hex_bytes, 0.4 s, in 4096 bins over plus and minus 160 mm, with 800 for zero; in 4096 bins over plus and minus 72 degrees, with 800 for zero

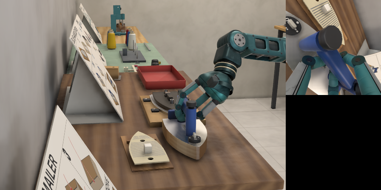R 103 378 1048, -74 66 -8, -43 -38 82, 0, tips 0 -6 151, 5 3 149, -5 3 152. Base. Camera 452, 0 29 96, 100 0 0

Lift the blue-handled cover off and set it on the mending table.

7E07E581B7FB8037FFAE9800800800800800800800800800800800800
